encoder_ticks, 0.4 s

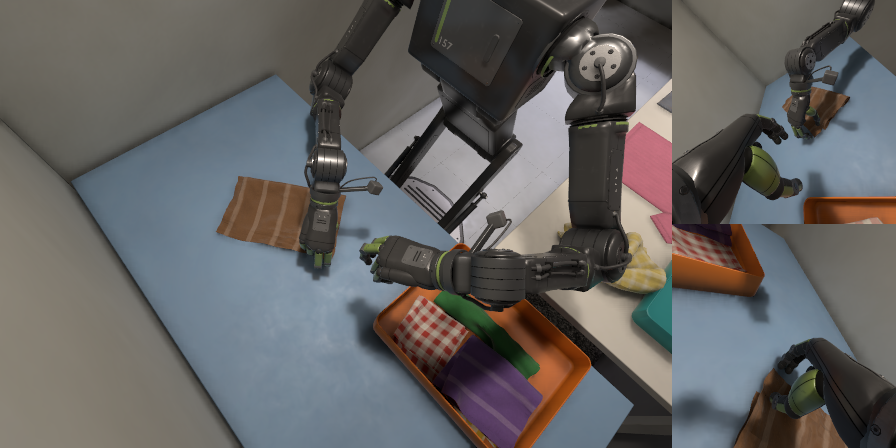R joints 38 6 -51 83 26 -68 10, 505 59 27, -1 -2 -100, 75 66 -2, 37, tips 15 22 124, 24 74 125, 6 74 125, -10 40 65, -21 39 60. L joints 41 44 -23 97 87 -84 -40, 487 216 201, 4 -13 -99, -34 93 -14, 63, tips 15 -8 124, 23 -86 125, 7 -86 125, -10 -40 66, -21 -39 60. Torso joints 439. Base. Camera 745 315 830, -34 -32 -88, -76 65 5
2479,2114,1469,2993,2349,1276,2163,37,15,22,124,24,74,125,6,74,125,-10,40,65,-21,39,60,2517,2550,1790,3152,3041,1088,1596,63,15,-8,124,23,-86,125,7,-86,125,-10,-40,66,-21,-39,60,439,0,0,2048

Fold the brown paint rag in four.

2471,2114,1466,2980,2345,1294,2159,40,15,19,124,24,74,125,6,74,125,-10,40,67,-21,39,60,2517,2550,1790,3152,3041,1088,1596,63,15,-7,124,23,-86,125,7,-86,125,-10,-40,67,-21,-39,59,439,0,0,2048
